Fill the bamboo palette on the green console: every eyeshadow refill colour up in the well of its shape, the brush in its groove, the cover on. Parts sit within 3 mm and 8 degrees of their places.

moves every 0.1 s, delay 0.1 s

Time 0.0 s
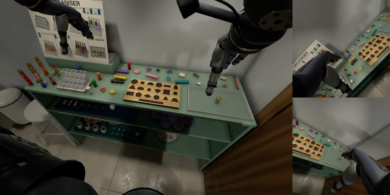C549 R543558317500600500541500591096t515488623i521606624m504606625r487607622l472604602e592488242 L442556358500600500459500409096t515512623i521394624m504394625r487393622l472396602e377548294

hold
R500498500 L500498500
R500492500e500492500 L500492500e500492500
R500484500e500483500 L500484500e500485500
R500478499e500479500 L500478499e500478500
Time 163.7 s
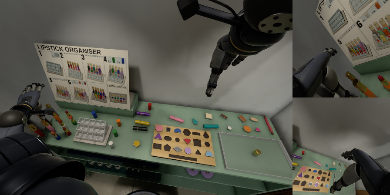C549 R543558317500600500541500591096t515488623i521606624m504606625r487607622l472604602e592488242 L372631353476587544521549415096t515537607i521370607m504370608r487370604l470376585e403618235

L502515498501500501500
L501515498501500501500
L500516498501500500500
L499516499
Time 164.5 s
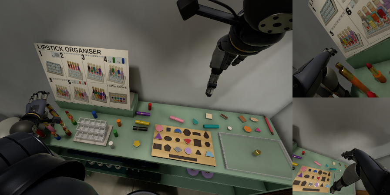C549 R543558317500600500541500591096t515488623i521606624m504606625r487607622l472604602e592488242 L372644352476585546521551417096t515536607i521370607m504370608r487370604l470376585e409621233

L498506497t500501499
L498504497
Lt501502498
Lt501502498
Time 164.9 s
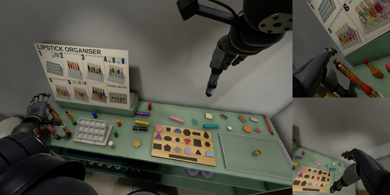C549 R543558317500600500541500591096t515488623i521606624m504606625r487607622l472604602e592488242 L372647351476585546521551417096t514535608i521370607m504370608r487370604l470376585e409621232

Lt501503497
Lt501503497
Lt502504497
L500501499
L500504500
L500506500
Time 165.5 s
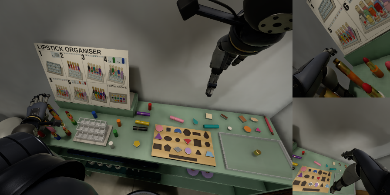C549 R543558317500600500541500591096t515488623i521606624m504606625r487607622l472604602e592488242 L372647351476585546521551417096t514535607i521370607m504370608r487370604l470376585e409620231

L500505500t502503497
L501505500t502503497
L501505500
L501505499t503503497
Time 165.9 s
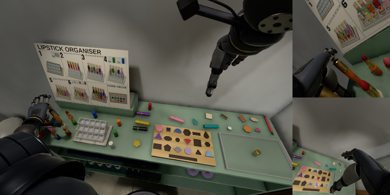C549 R543558317500600500541500591096t515488623i521606624m504606625r487607622l472604602e592488242 L371649351476585546521551417096t514536606i521370607m504370608r487370604l470376585e409621232

L500505499
L500500500t504503498
hold
hold
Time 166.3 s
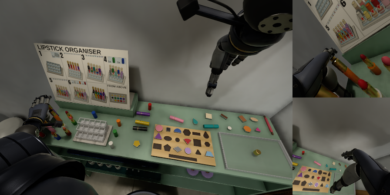C549 R543558317500600500541500591096t515488623i521606624m504606625r487607622l472604602e592488243 L371650352476586546521550416096t514536606i521370607m504370608r487370604l470376585e408621232

L501500499t504503498
Lt504502498
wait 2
L501501499500499499500t504503497
L500501500501499498500
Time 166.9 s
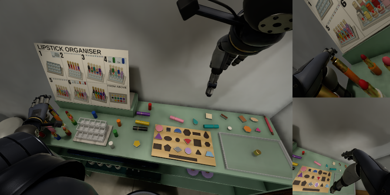C549 R543558317500600500541500591096t515488623i521606624m504606625r487607622l472604602e592488242 L371650351476586546521551416096t515536606i521370607m504370608r487370604l470376585e409621232

L500500502502497498500
L500499504503496498500t505504497
L500499503504495497500
L499499501503494498500
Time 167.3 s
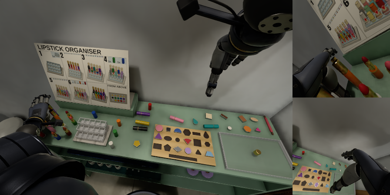C549 R543558317500600500541500591096t515488623i521606624m504606625r487607622l472604602e592488243 L371649353477585548525553419096t517538605i521370607m504370608r487370604l470376585e411622233

L499500500503493498500
L500500500503493498500t500502498
L500501499502493499500t498502498
L499501499502493499500
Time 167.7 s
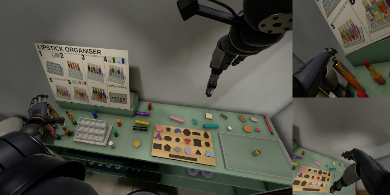C549 R543558317500600500541500591096t515488623i521606624m504606625r487607622l472604602e592488243 L371649352475584548534554423096t519538605i521370607m504370608r487370604l470376585e418627236

L500500499503492500500t497502498
L500500498503492501500t498500500
L502501497503492501500t498499501
L502500497504492502500
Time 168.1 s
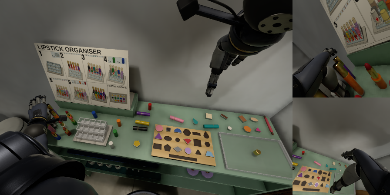C549 R543558317500600500541500591096t515488623i521606624m504606625r487607622l472604602e592488243 L370649352472583547543555428096t516537605i521370607m504370608r487370604l470376585e427631239

L505500496504493502500
L506499495503494502500t500499501
L507499495502496502500
L507500494t501500501e511500494
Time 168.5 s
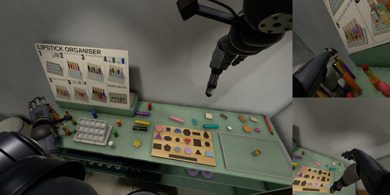C549 R543558317500600500541500591096t515488623i521606624m504606625r487607622l472604602e592488242 L372648350466581548548559435096t514536606i521370607m504370608r487370604l470376585e439634242

L506500493t502501500e503498489
L505500492501500501500e503498489
L504501491501499502500e506499490
L503500490500498503500e508499491
